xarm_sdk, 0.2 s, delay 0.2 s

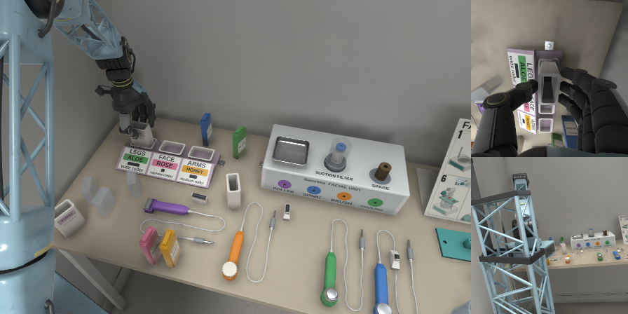R 647 416 109, 2 1 -100, 96 29 2, 38, tips 0 -33 175, 30 28 178, 0 28 178, -30 28 178. Camera 163 -264 831, 56 34 -75, 52 -86 -1
arm.set_servo_cartesian([647.1, 415.6, 109.3, 178.6, -0.1, 106.7])
arm.set_gripper_position(210)
arm.move_thumb(0.0, -32.9, 175.2)
arm.move_index(30.3, 28.3, 178.2)
arm.move_middle(0.0, 28.1, 178.1)
arm.move_ring(-30.3, 28.0, 178.1)

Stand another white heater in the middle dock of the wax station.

arm.set_servo_cartesian([640.2, 414.8, 135.6, 178.4, 0.0, 106.9])
arm.set_gripper_position(305)
arm.move_thumb(0.0, -41.0, 175.3)
arm.move_index(30.3, 38.2, 178.2)
arm.move_middle(0.0, 38.1, 178.2)
arm.move_ring(-30.3, 37.8, 178.2)
